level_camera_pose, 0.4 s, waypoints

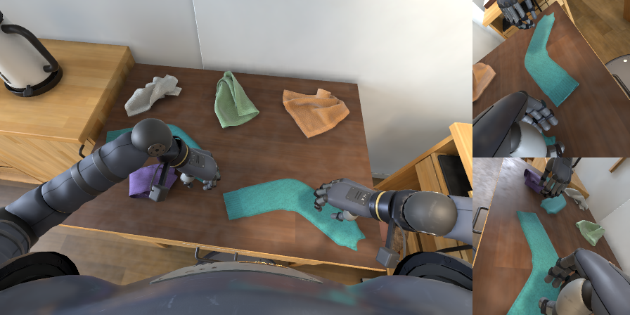R 232 578 154, -1 100 1, -78 -2 62, 22, tips 15 29 124, 21 66 126, 4 67 125, -13 68 121, -28 70 110. L -102 581 226, -23 97 -1, -97 -24 -6, 26, tips 15 -26 124, 21 -67 125, 4 -67 125, -12 -68 121, -27 -69 110. Base. Head 0 62. Camera 1457, 0 88 47, 100 0 0
R558645289499600501422498562022t500500500i500500500m500500500r500500500l500500500 L475645307477597499403476494026t500500500i500500500m500500500r500500500l500500500 B500500500 E500500

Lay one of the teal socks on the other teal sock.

R573651278499600501420498560026t500498501i500501500 L496650300499600499403498475026i500499500
